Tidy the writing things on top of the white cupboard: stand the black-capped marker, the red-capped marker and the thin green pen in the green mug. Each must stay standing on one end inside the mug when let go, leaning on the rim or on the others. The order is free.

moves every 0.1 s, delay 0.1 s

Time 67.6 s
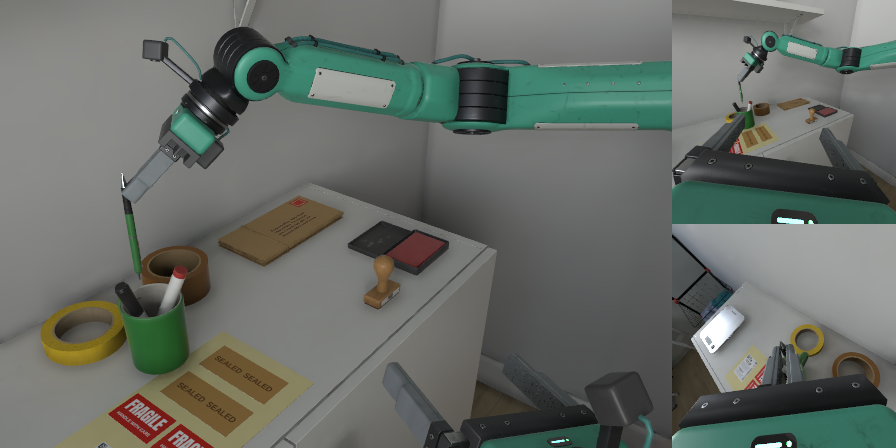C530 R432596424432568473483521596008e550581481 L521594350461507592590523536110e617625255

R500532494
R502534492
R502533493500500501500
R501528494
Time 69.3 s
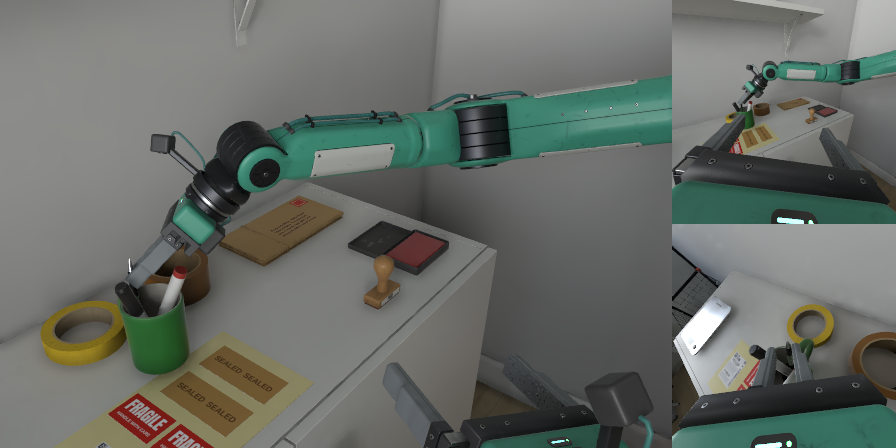C530 R432620420431568474486523596024e552591479 L521594350461507592590523536110e616625255

R519474507500500500540e505492518
R524467510500500500540e506488523
R526464510500500500540e507487523
R526464509500500500536
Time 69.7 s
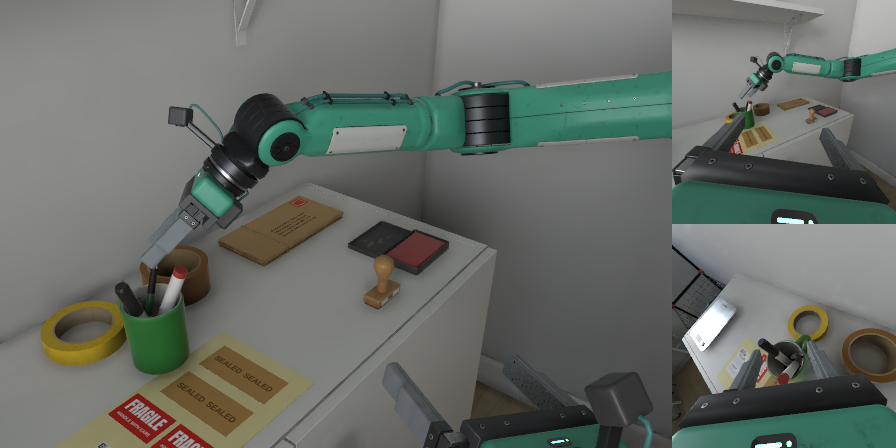C530 R440609423431567474486522596085e555587490 L521594350461507592590523536110e616626255

R525465509
R523469508
R519474506
R514480505
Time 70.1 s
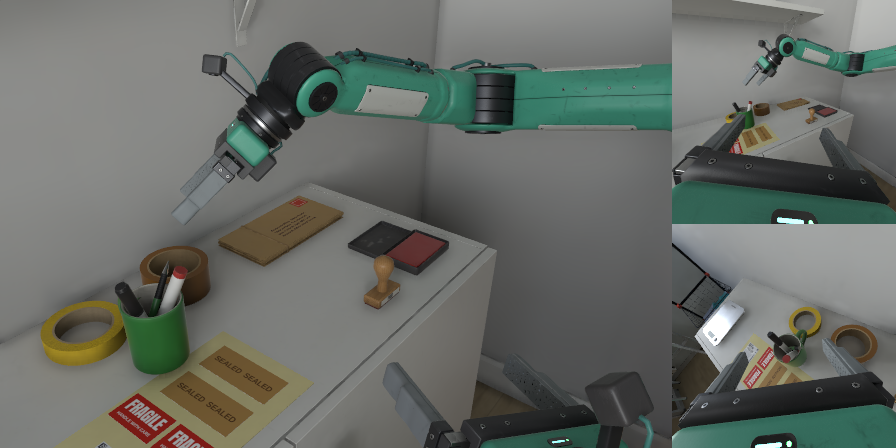C530 R450595427430567474486522596110e559583497 L521594350461507592590523536110e616626255

R508489503
hold
hold
hold
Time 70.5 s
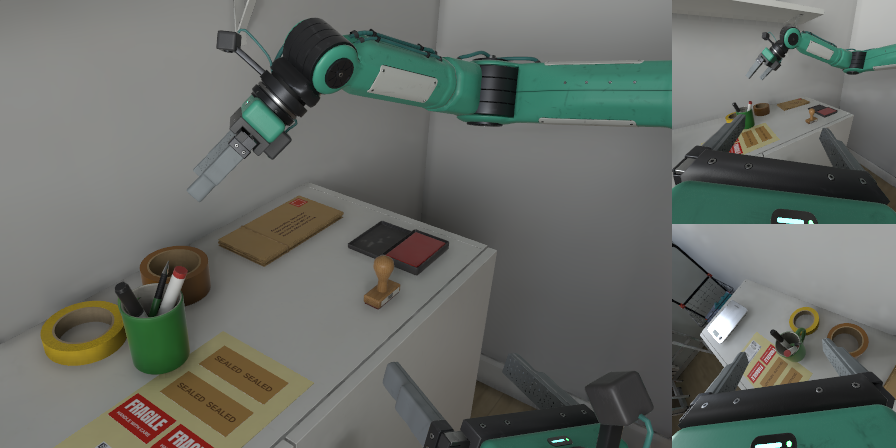C530 R453591428431567474486523596110e559582499 L521594350461507592590523536110e616626255

R502498500
hold
hold
hold
hold
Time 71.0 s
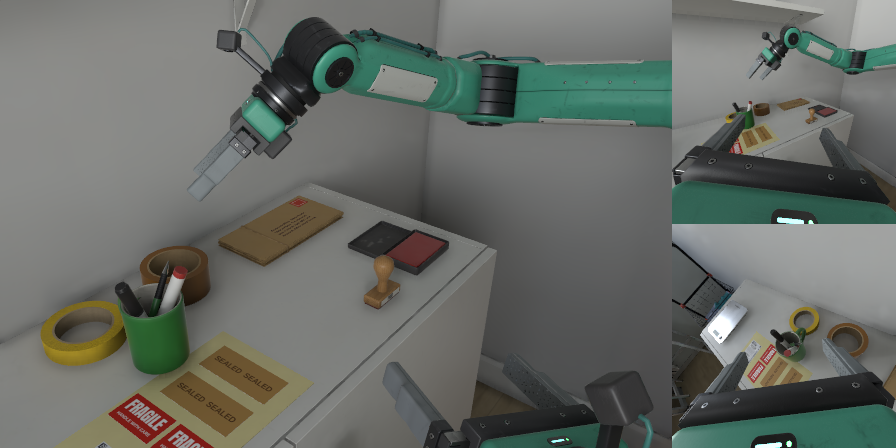C530 R453591428431567474486523596110e559582499 L521594350461507592590523536110e616626255

hold
R501499500
hold
hold
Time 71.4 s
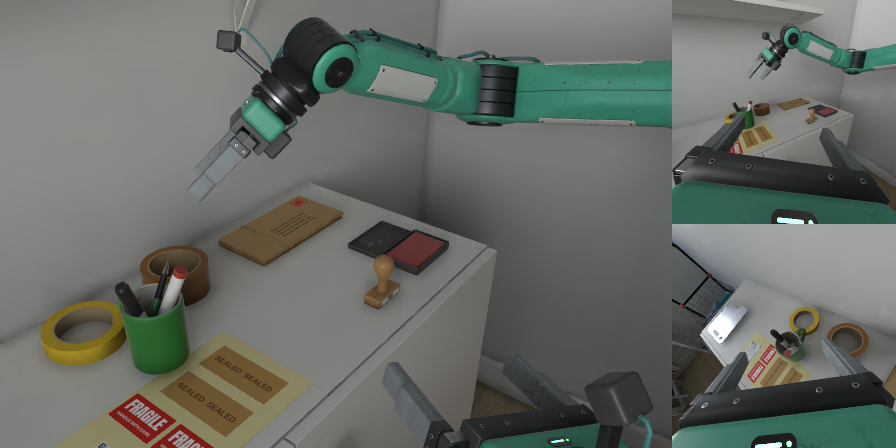C530 R453591428431567474486523596110e559582499 L521594350461507592590523536110e616626255

hold
hold
hold
hold
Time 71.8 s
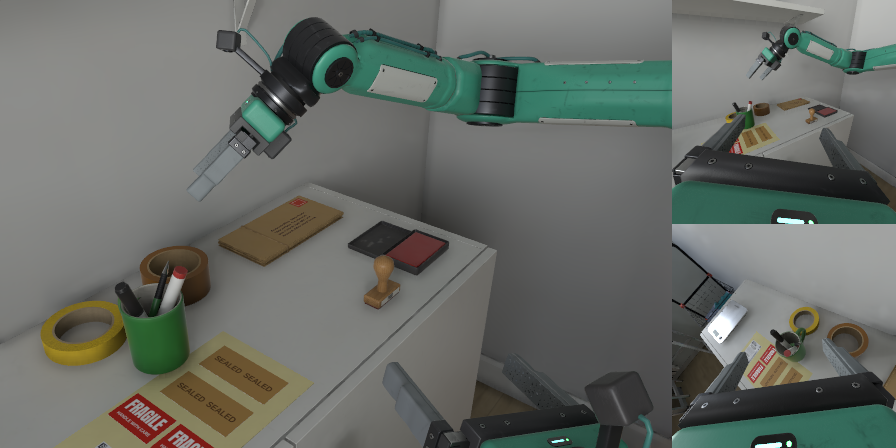C530 R453591428431567474486523596110e559582499 L521594350461507592590523536110e616626255

done
